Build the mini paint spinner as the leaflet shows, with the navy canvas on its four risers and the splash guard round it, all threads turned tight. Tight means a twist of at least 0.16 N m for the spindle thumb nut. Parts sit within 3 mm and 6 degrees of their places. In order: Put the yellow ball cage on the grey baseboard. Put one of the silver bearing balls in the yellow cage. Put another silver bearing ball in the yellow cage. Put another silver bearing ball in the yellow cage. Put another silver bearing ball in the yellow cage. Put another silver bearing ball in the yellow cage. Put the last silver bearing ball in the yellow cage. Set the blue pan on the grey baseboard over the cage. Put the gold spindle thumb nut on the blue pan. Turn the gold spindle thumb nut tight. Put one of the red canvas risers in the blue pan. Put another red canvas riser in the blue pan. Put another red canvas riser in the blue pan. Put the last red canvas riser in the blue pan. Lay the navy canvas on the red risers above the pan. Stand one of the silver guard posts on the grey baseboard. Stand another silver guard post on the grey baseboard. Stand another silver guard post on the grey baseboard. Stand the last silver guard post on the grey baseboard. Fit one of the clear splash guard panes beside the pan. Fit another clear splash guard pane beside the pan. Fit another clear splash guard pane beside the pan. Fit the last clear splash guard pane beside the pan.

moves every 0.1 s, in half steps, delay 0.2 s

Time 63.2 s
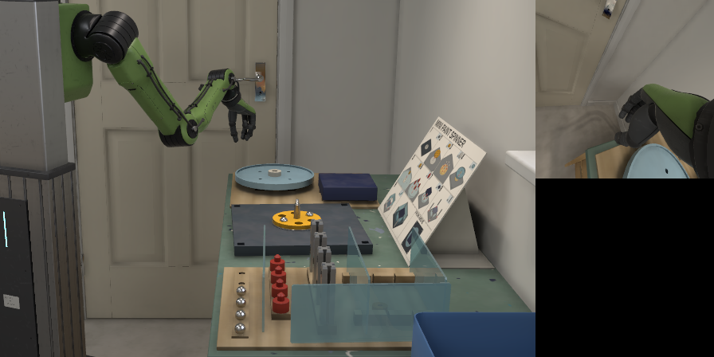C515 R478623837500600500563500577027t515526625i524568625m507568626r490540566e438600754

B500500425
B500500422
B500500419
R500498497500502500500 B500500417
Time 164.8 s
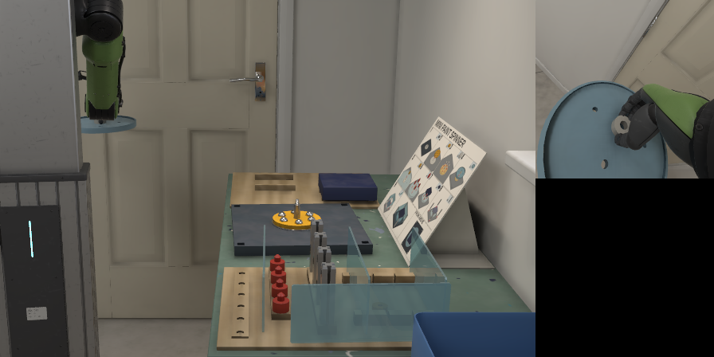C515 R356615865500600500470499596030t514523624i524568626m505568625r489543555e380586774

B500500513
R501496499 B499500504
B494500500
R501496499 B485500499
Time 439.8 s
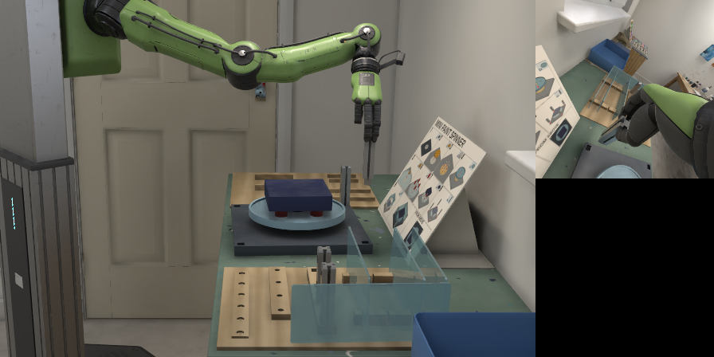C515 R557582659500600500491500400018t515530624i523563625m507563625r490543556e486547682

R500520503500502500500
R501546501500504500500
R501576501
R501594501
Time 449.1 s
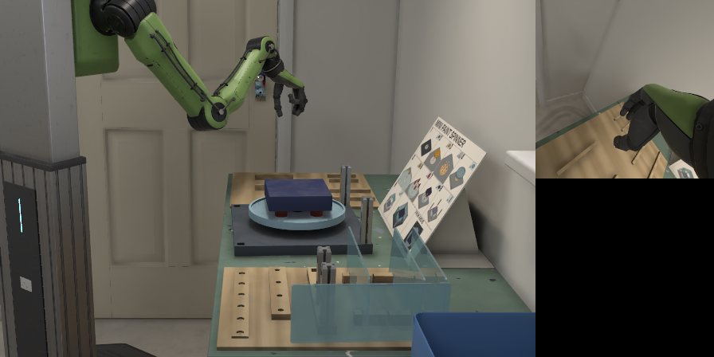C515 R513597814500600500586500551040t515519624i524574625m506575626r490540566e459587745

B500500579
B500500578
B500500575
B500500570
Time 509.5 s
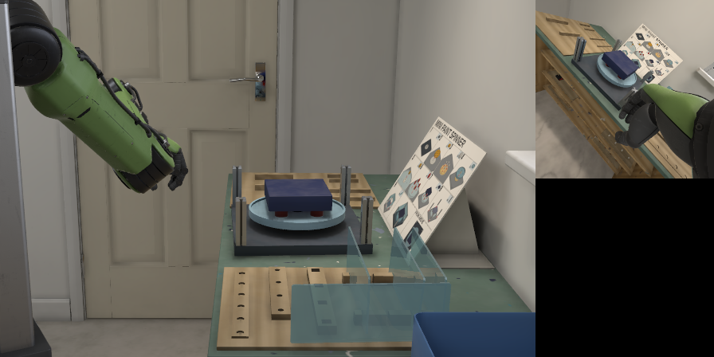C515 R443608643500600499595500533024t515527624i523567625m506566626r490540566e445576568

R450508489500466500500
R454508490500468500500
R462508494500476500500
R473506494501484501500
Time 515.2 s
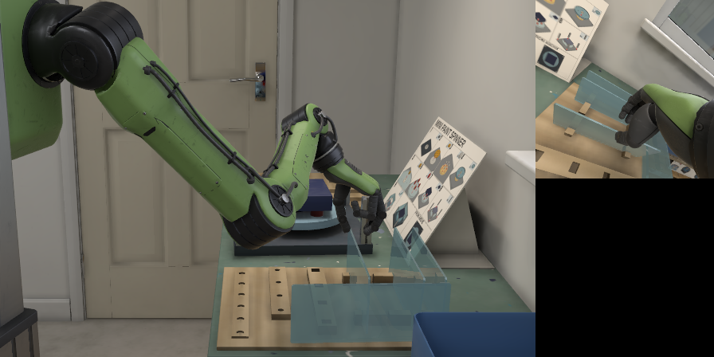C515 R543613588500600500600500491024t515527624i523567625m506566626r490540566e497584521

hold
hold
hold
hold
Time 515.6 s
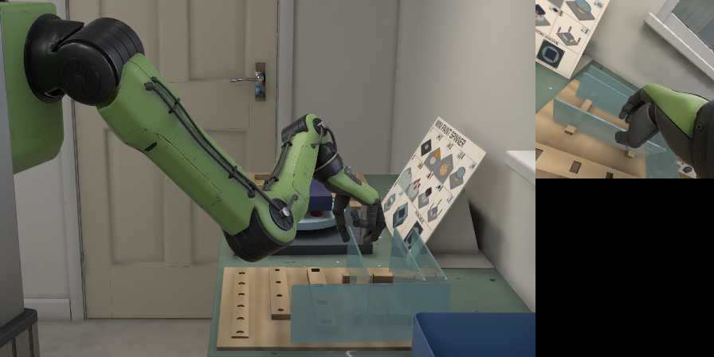C515 R544616588500600500600500491024t515527624i523567625m506566626r490540566e498589521

R501506499500494497500
R504512496499488496500
R503526495499490496500
R502538496500494500500
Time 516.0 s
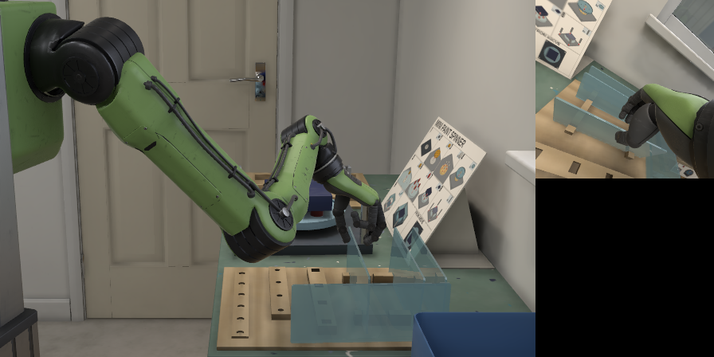C515 R544617588501600500600499493024t515527624i523567625m506566626r490540566e498589520

R501542499500496503500
R501536501
R499522501
hold
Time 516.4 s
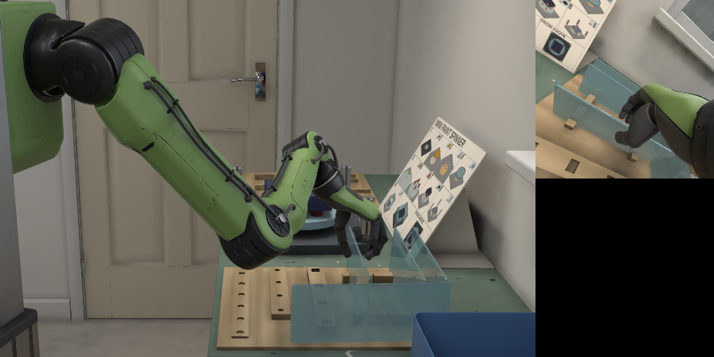C515 R545625587501600500600499499024t515527624i523567625m506566626r490540566e496591517

hold
hold
R500500500500500500500t500504500i500495500m500494500
hold
Rt500504500i500495500m500494500
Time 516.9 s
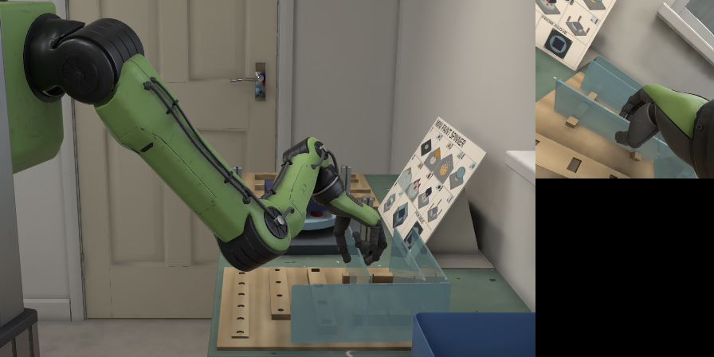C515 R544627587501600500600499499024t515527624i523566625m506566626r490540566e495591517

Rt500503500i500495500m500494499
Rt500503500i500495500m500494500
Rt499503500i500495500m500495500
Rt499504500i500495500m500495500
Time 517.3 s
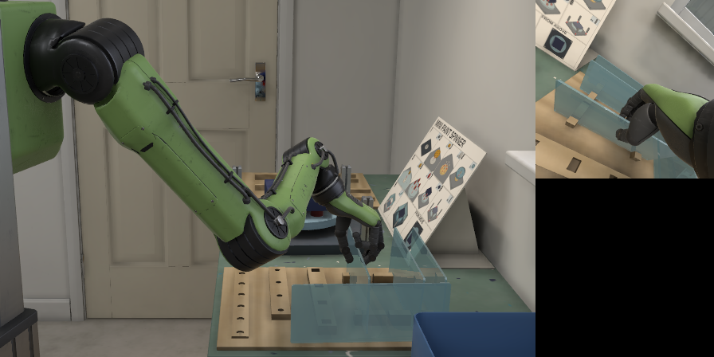C515 R544627587501600500600499499012t516532624i523560626m506558625r490540566e495591517

Rt500504500i500495500m500495500
Rt500504500i500494500
Rt500501499i500499499m500499499
Rt501506498i499498498m499497497r500500498
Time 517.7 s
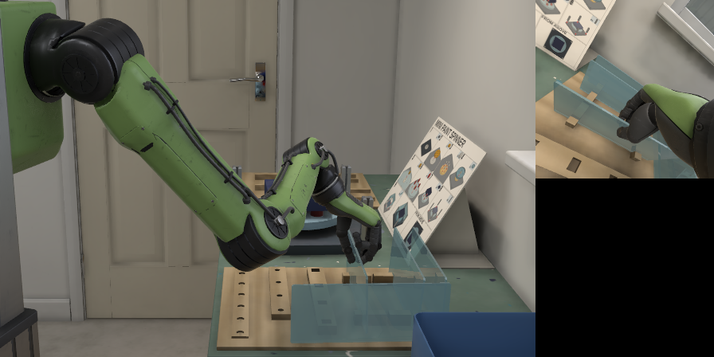C515 R544627587501600500600499499003t515535624i524554626m507553626r490540566e495591517

Rt501510497i499497498m499495497r500500497
Rt501511496
Rt501510497m500494497r500500497
Rt501510497i499496499m500493497r500500497
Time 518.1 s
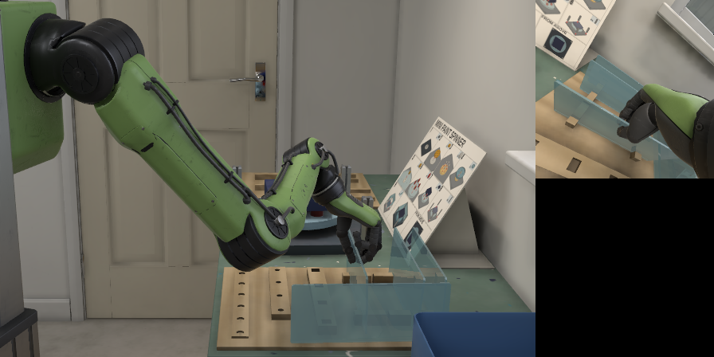C515 R544627587501600500600499499000t515537624i523552625m506552625r490541564e495591517

hold
Rr500500497
R500496500
R500486500e500488500
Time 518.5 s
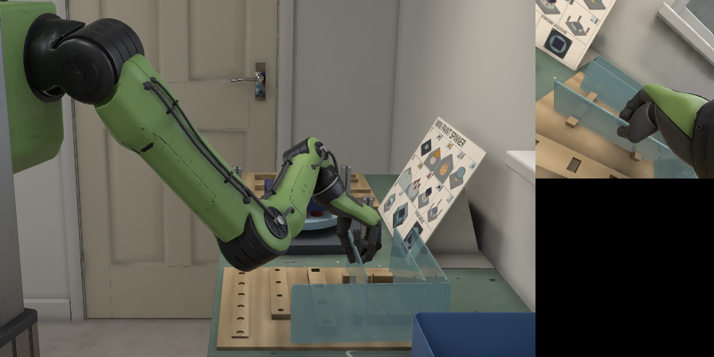C515 R544627587501600500600499499000t515537624i523552625m507552625r490541561e495591517

R500474500r500501497e500472500
R499460501e499460499
R497450500e500456500
R499440499r500501499e503454500
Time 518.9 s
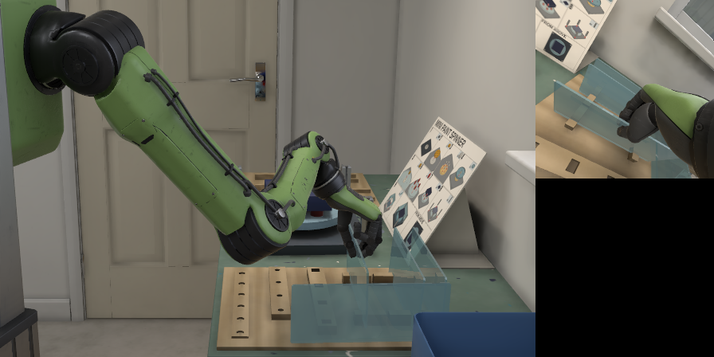C515 R545623587501600500600499499000t515537624i523552625m507552626r490541558e496589517

R500446500e503454500
R500450500e501454501
R499456499e500456500
R499454499e500456500
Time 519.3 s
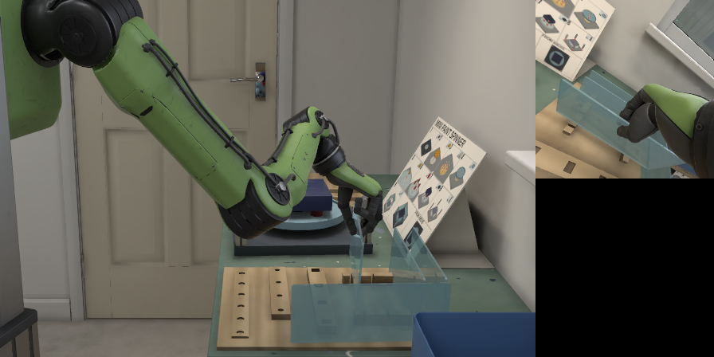C515 R544611587501600500600499499000t515537624i523552625m507551625r490542556e496578517

R500452500e500456500
R500452500e500456500
R500456500e500456500
R500456500e500456500
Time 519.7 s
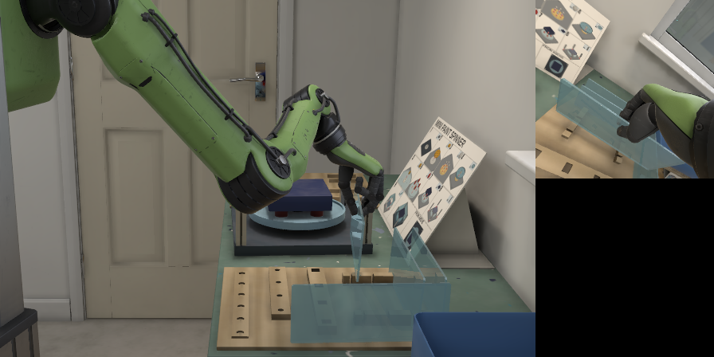C515 R544601587501600500600499499000t515537624i523552625m507551625r490542556e496568517

R499454499e500456500
R499460499e499456499
R499472499e497466497
R500486500e499482499
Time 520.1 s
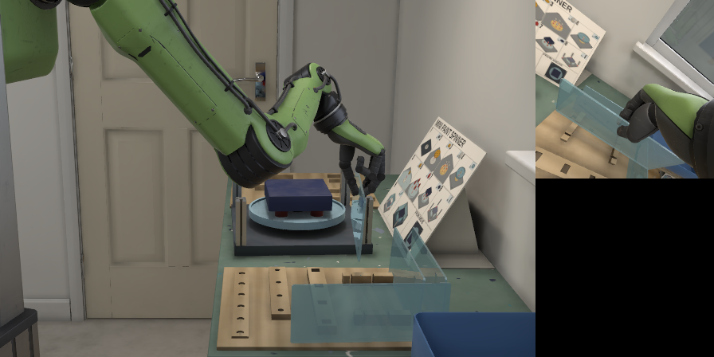C515 R544592587501600500600499499000t515537624i523552625m507551625r490542556e496558517

hold
hold
hold
R499496501t499510497i500497499r500501499
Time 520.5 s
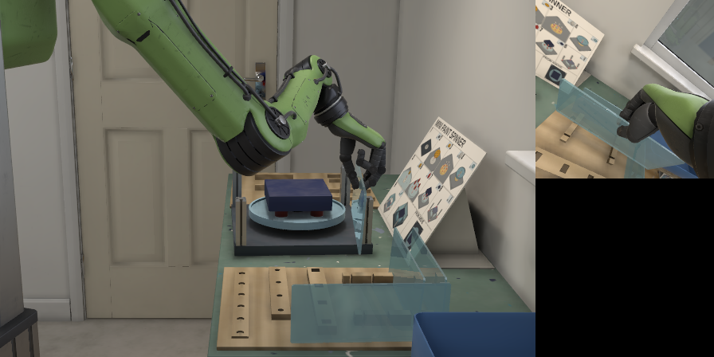C515 R544589587501600500600499499000t515537624i523552625m507551625r490542556e495554517

hold
R499488501500502500500
R499476501500506500500
R500470500500508500500
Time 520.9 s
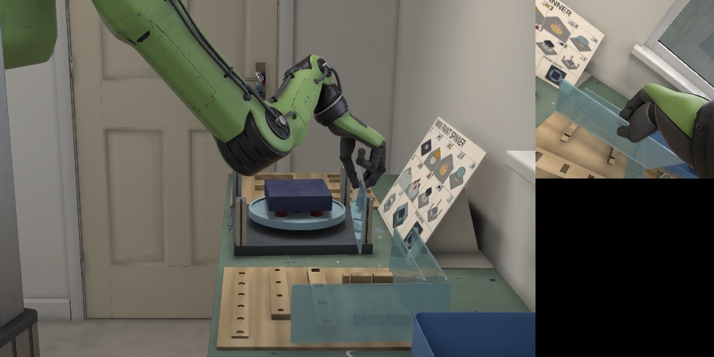C515 R544589587501600500600499499000t515537624i524552626m507551625r490543555e495554517

R500470500500506500500
R499480499500504500500
R499490499
hold
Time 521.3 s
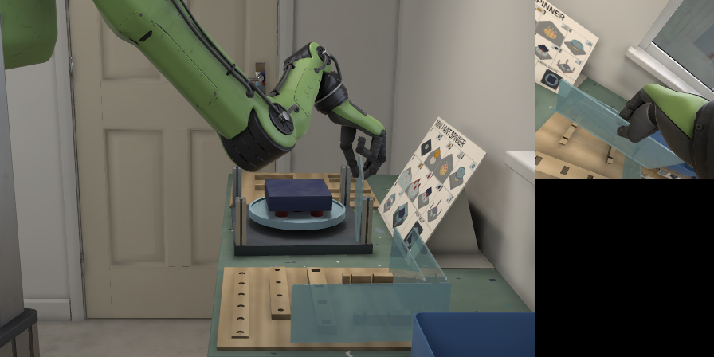C515 R544583587501600500600499494000t515537624i524552626m507551625r490543555e497553519

hold
hold
B500500503
B500500511
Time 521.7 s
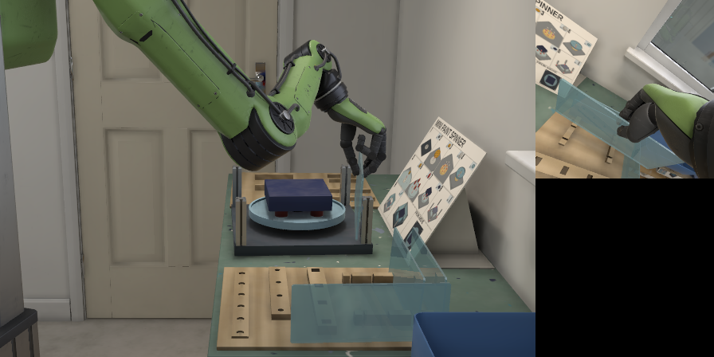C515 R544583587501600500600499494000t515537624i524552626m507551625r490543555e497552519

B500500521
R497498503 B500500532
B500500541
R497498503 B500500549
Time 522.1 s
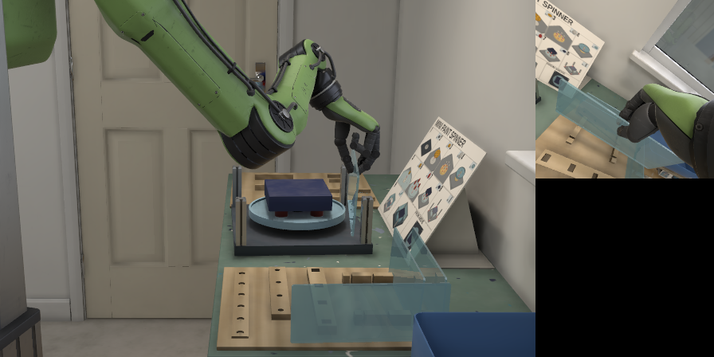C515 R542583591501600500600499497000t515537624i524552626m507551625r490543555e497552522

B500500557
R499500501 B500500564
B500500569
B500500573
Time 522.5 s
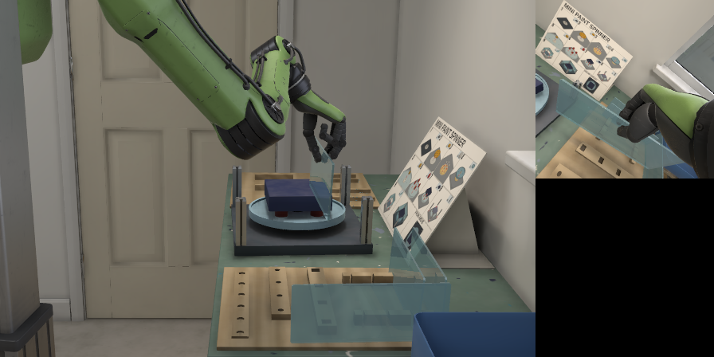C515 R525583615501600500599499514000t515537624i524552626m507551625r490543555e493552536

B500500577
R497496500 B500500580
B500500581
R497498500 B500500581
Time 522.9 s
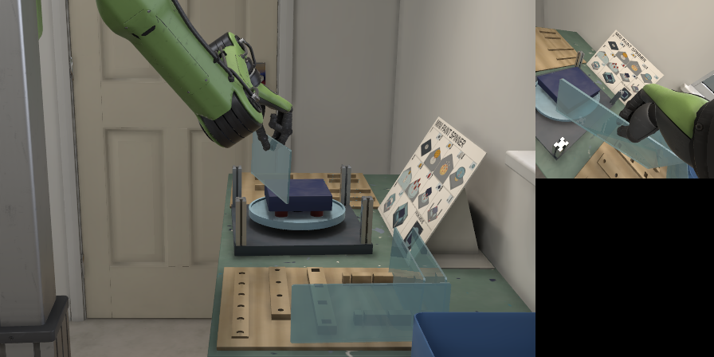C515 R502583638501600500595499532000t515537624i524552626m507551625r490543555e484552557

B500500579
B500500576
B500500573
B500500567
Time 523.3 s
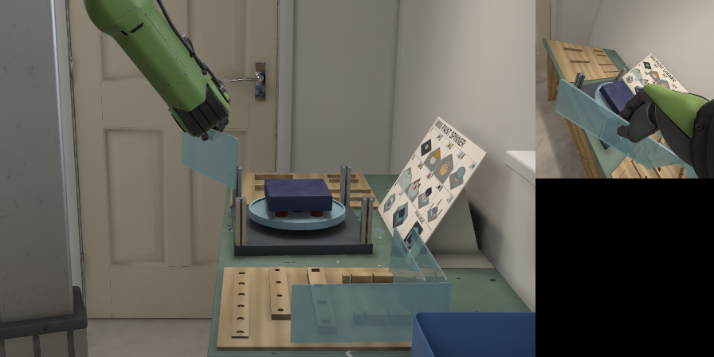C515 R467583659500600500584499554000t515537624i524552626m507551625r490543555e470552577

B500500561
B500500553
B500500546
R501498499 B500500537
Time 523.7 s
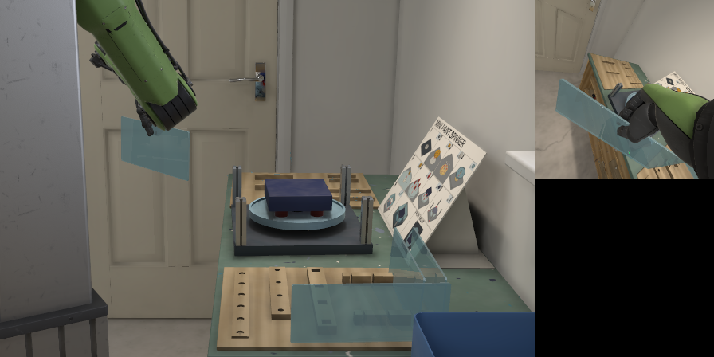C515 R434583671500600500571499570000t515537624i524552626m507551625r490543555e454552590

B500500527
B500500517
R503500500
hold
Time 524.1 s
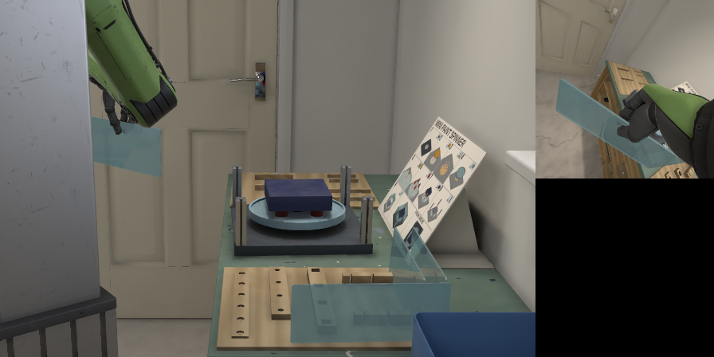C515 R414583674501600500562499578000t515537624i524552626m507551625r490543555e444552596

hold
R499498499
hold
hold
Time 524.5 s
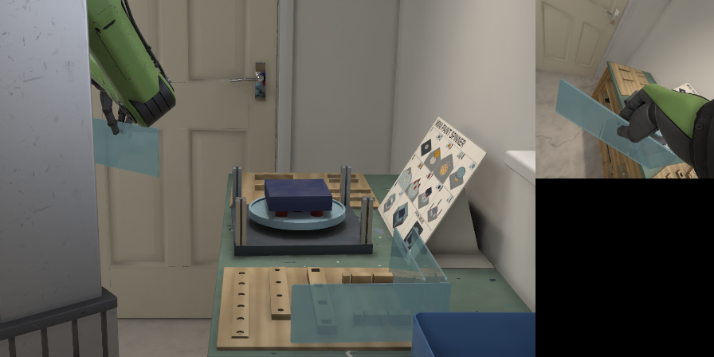C515 R414583674501600501562499579000t515537624i524552626m507551625r490543555e443552597

hold
R513500502500508500500
R527502506500516500500
R541502509500526500500
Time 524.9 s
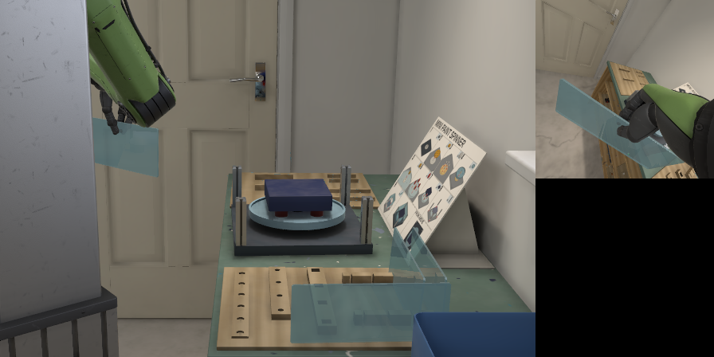C515 R414583674501600501562499578000t515537624i524552626m507551625r490543555e443552597

R550502511500532500500
R554502513500536497500
R556502512500536497500
R556502512500538497500
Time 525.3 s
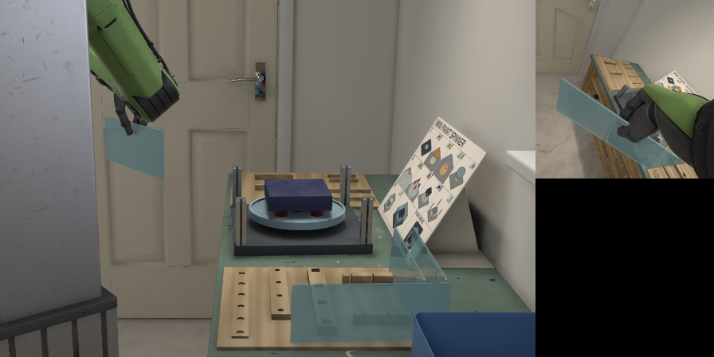C515 R423584676501600500577499564000t515537624i524552626m507551625r490543555e444550599

R553504512501538499500
R554502513501538499500t500511496i499498499m499493496
R556502512499538499500
R560502513499538499500
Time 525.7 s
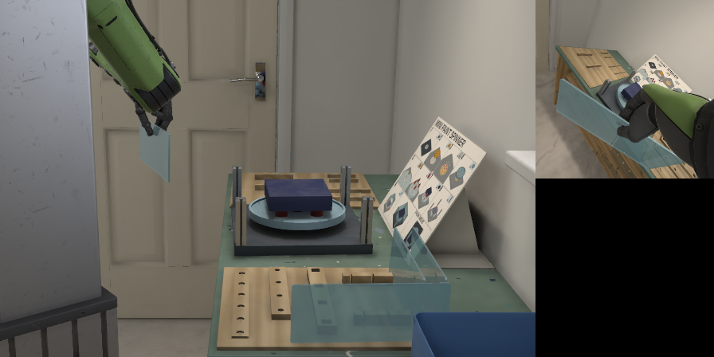C515 R435585679502600500592498540000t515537624i524552626m507551625r490543555e445547602

R566504514500536497500
R574504517500532497500
R581506519499528499500
R594506521499518499500
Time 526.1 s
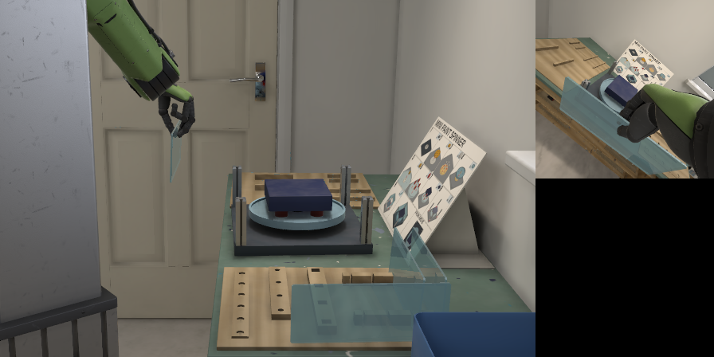C515 R449586683503600499599497513000t515538624i524553626m507551625r490543555e444542608

R602506522500508497500
R601508520500496497500
R592508520500486497500
R571506517500484497500
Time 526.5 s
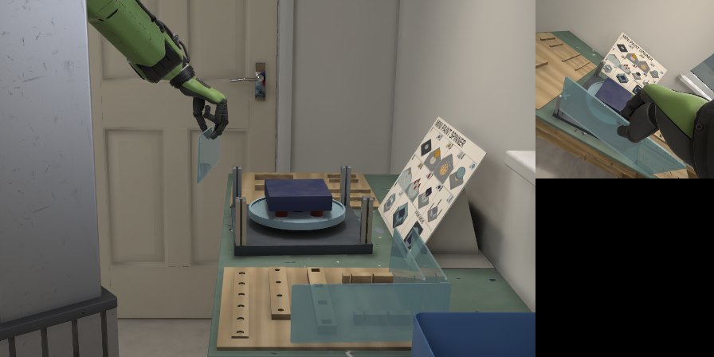C515 R469588687504600497600496502000t515538624i524554626m507551625r490543555e445534613

R549506510501486499500
R524502506
hold
hold
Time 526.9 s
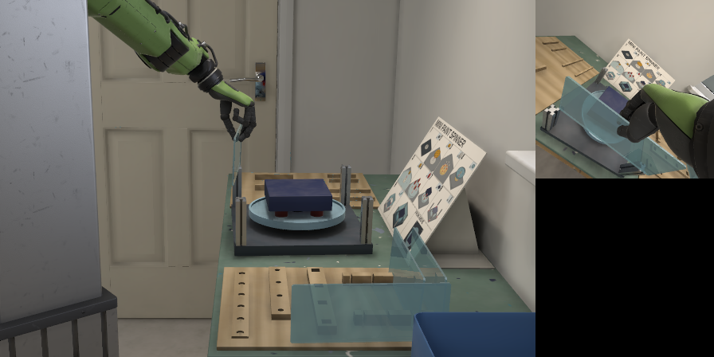C515 R483590690505600497599495511000t515538624i524554626m507551625r490543555e447528615

hold
hold
R500500500500496497500
R499504501500494497500
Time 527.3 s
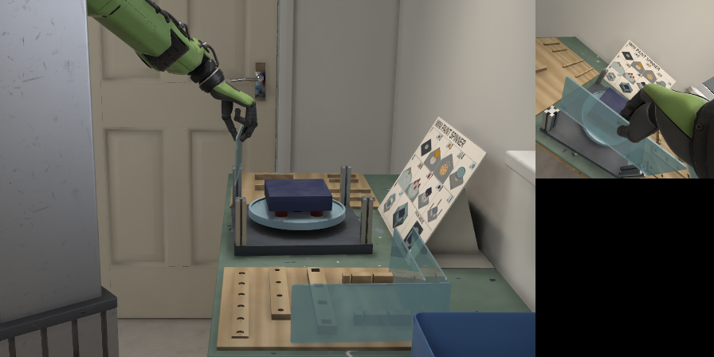C515 R483590690506600497599495511000t515538624i524554626m507551625r490543555e448528615

R499504501500492497500
R497504500500492497500t499510496
R497504500500492497500
R497504500500494497500
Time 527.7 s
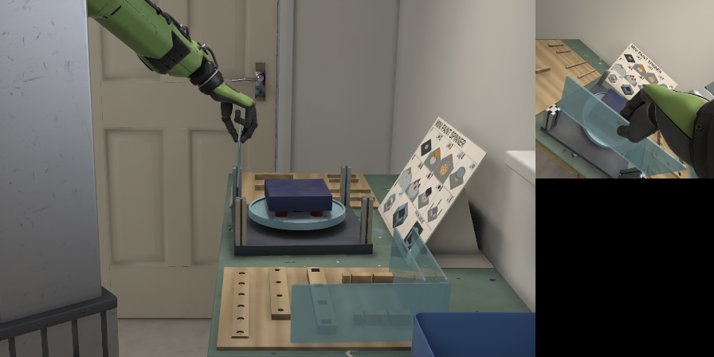C515 R483591691508600498598493516000t515538624i524554626m507551625r490543555e448530614

hold
hold
R499498501
hold
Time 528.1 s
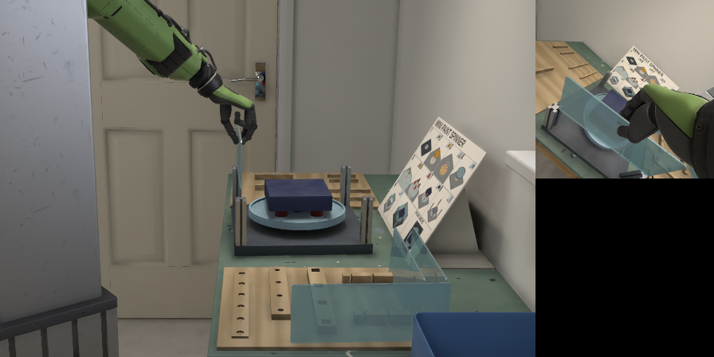C515 R483592691509600498598491519000t515538624i524553626m507551625r490543555e449531613

hold
R500498500500500500500
hold
R500502500
R501506499501502501500
